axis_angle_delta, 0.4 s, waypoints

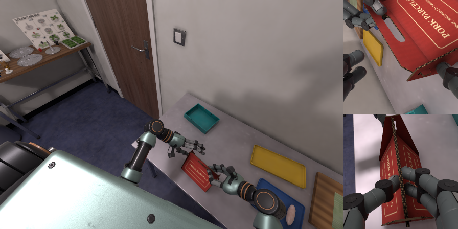R 351 -66 926, 34 70 -63, 88 -48 -5, 0, tips 0 -7 145, 12 7 146, -12 9 146. L 403 30 935, 9 -81 -58, -7 57 -82, 90, tips 0 54 145, 12 -53 147, -12 -52 147. Base. Camera 120 29 1571, 56 23 -79, 38 -92 0

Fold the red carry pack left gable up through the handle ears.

right position: 0.1 0.0 -0.1; rotation: 0.36 0.87 -0.34 0.2; thumb: 0.0 2.6 -1.6; index: 0.0 -2.3 -1.3; middle: 0.0 -2.3 -1.3
left position: -0.1 -0.4 0.0; rotation: -0.96 0.29 -0.03 0.1; thumb: 0.0 0.0 0.0; index: 0.0 0.0 0.0; middle: 0.0 -0.1 0.0
base: 0.0 0.0 0.0
